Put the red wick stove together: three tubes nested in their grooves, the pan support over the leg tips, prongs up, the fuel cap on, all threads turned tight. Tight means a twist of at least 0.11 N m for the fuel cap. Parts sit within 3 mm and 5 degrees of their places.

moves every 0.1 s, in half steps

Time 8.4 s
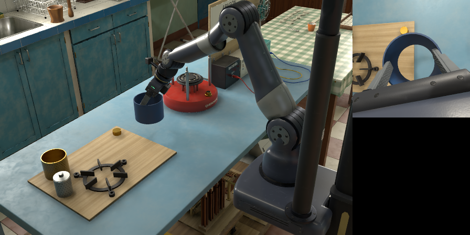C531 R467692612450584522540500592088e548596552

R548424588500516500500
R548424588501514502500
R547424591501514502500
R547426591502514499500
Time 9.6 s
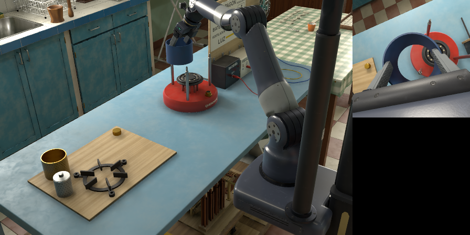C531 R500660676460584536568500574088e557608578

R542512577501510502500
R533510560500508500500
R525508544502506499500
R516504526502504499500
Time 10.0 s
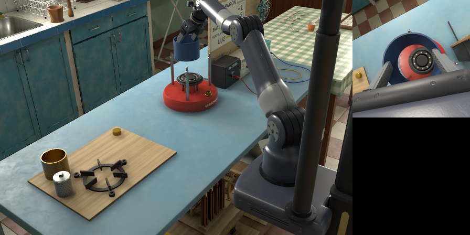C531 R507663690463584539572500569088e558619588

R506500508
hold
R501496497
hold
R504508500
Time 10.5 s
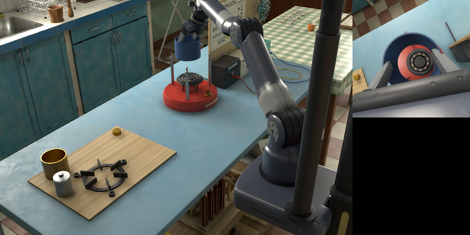C531 R508663692463584539573500569088e558620589

R507528505
R508548507
R509564504
R508570503
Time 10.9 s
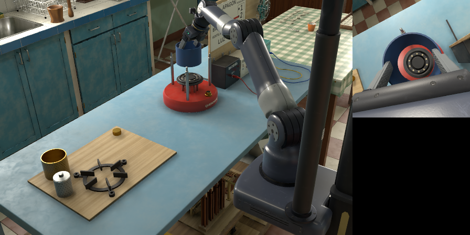C531 R509673693463584539573500569088e559622591

R504572500
R501560497
R503546496
R503532496
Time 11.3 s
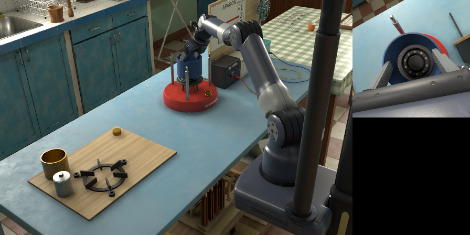C531 R509687694463584539573500569088e558624592

R501522497
R501516497
R501514497
R501510497
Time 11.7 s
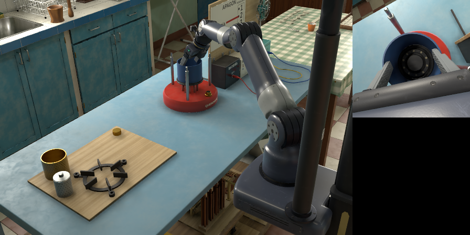C531 R509692694463584539573500569088e558625593

R501504497
hold
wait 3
R500500496
hold
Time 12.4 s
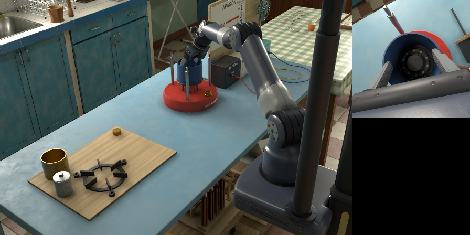C531 R509693694463584540573500569088e558625593

hold
hold
R501498497500500500490
R501498497500500500490
R501498497500500500490
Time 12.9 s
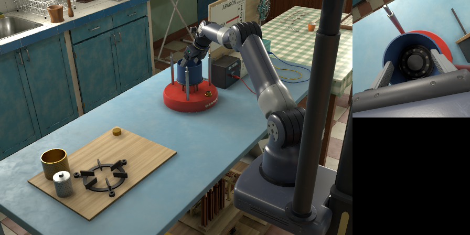C531 R509693693463584539573500569079e558625592

R501496497500500500466
hold
hold
R502498499
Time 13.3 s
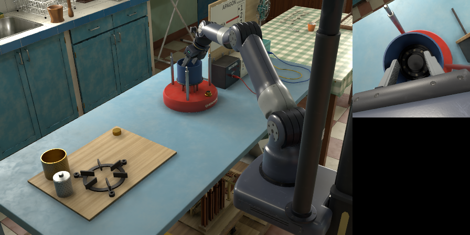C531 R509693693463584539573500569051e558625592

hold
hold
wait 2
R501496497
R501484497
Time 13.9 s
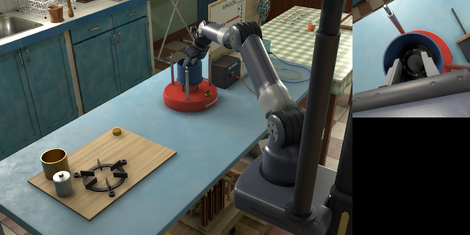C531 R509693693463584539573500569045e558625592

R501466497
R491450487501498502500
R473444465501496502500
R450454438501492502500
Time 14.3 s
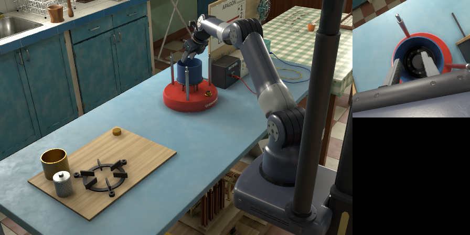C531 R506684690462584539572500570045e558620589

R432480416501486502500
R422496405501482502500
R420500402501482502500
R419500400503484501500
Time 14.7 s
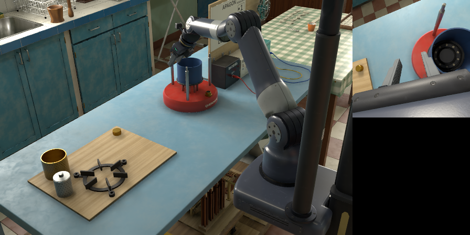C531 R490682671456583535563500578045e553610578

R417502401501484502500
R418502403501482502500
R419504400501482502500
R422506401501482502500
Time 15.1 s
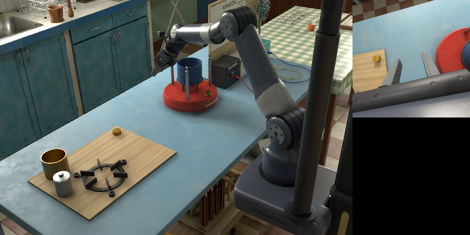C531 R472682650452582531553499585045e548605568

R419512400500482504500
R421514403500482504500
R421518403501482502500
R422520405501482502500
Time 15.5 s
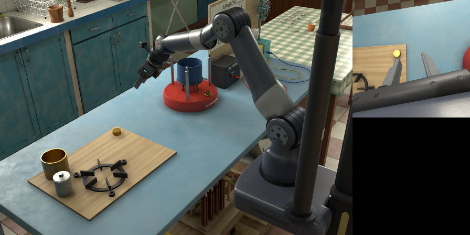C531 R455686629446581524541500591045e541604561

R422524405501484502500
R424526404500484504500
R424526404500482504500
R424526404501482502500
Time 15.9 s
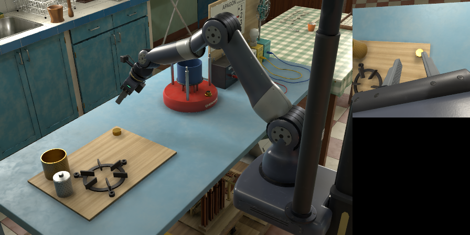C531 R437692608442580518529500596045e533606555

R423526403501482502500
R424524404500482504500
R424526404500482504500
R422526405500482504500
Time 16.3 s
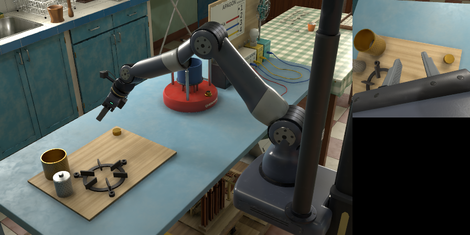C531 R420698587439579510516500599045e523612548

R425526406499484503500
R427526407499484503500
R427526407500484504500
R436520420500486504500
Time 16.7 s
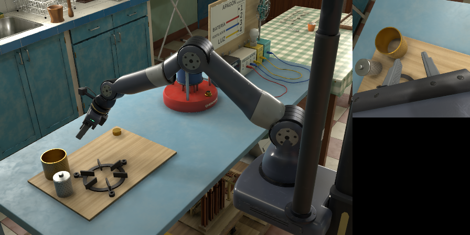C531 R404704567437578503504500600045e513621542

R446516431499488503500
R459512447499490503500
R471510461501492502500
R482504478
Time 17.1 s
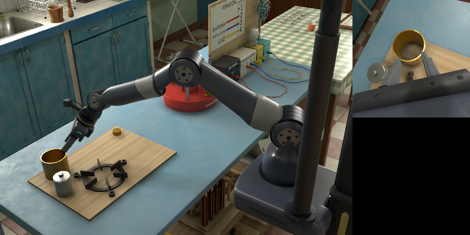C531 R394708554436577498497500600045e506628537

R493500490498498501500
R502498499
hold
hold
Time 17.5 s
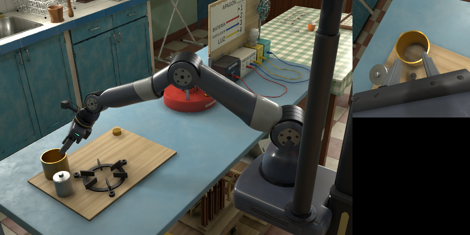C531 R393708553436577497496500600045e506629537

hold
hold
R504496503
hold
R504496503
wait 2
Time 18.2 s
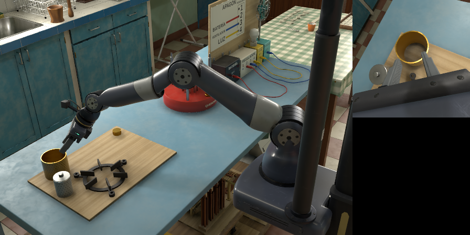C531 R393708554436577497496500600045e506629537

R483510502
R466522504
R456536502
R456540502
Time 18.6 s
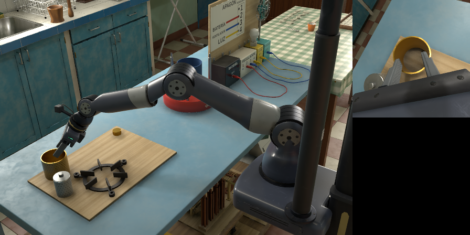C531 R385714554436577497496500600045e501639538

R464538500
R478526500501500502500
R489510501
R498502501
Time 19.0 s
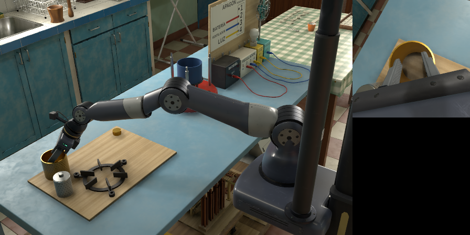C531 R380719554436577497496500600045e497651538

hold
hold
R503496501500500500520
hold
hold
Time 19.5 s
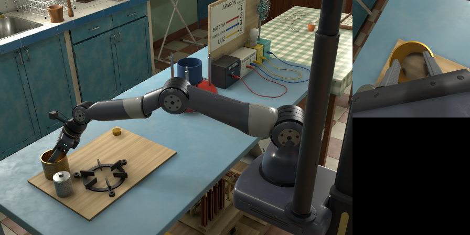C531 R380719554436577497496500600056e497651538

hold
hold
hold
R504486500
R504466500
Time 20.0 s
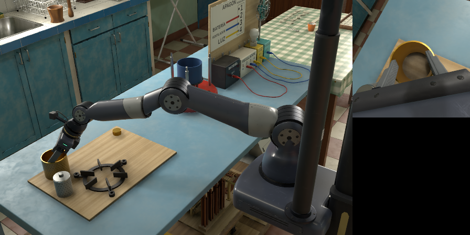C531 R380718554436577497496500600062e498651538

R514444515500502500500
R539434541500506500500
R561432565501512502500
R573438577500514500500
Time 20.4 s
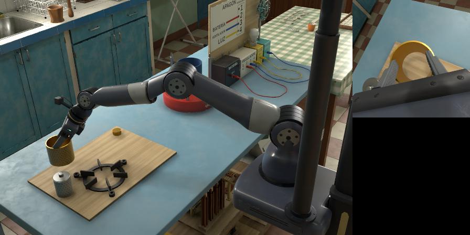C531 R387706562435576501500500600062e503636540

R580444585500516500500
R583446588500516500500
R582448586500516500500
R581446587500516500500
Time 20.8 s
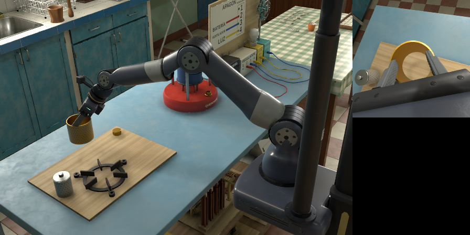C531 R404694580436576508512500599062e515619546

R580446585499516498500
R580446585499516498500
R580448585500516500500
R582448586500516500500
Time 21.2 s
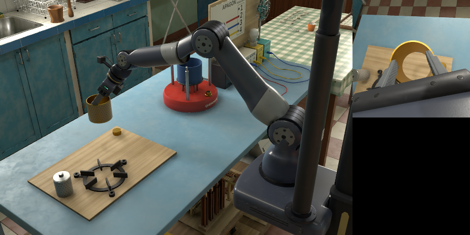C531 R421683599437576515524500597062e527609551

R582448586500516500500
R580446585502516499500
R581446587502516499500
R580448585500516500500
